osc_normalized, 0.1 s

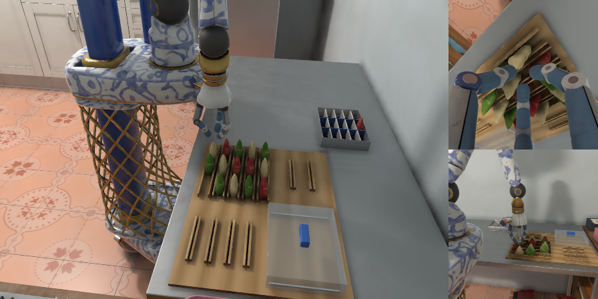R 233 -251 97, 1 0 -100, 94 34 1, 20, tips 0 -19 146, 16 9 146, -16 9 146. Base. Camera 354 -1044 629, -10 80 -60, 99 13 2

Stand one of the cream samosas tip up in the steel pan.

[-0.003, -0.001, -0.007, 0.000, 0.000, 0.000, 0.70, 0.000, 0.000, 0.000, 0.000, 0.000, 0.000, 0.000, 0.000, 0.000, 0.000, 0.000, 0.000]
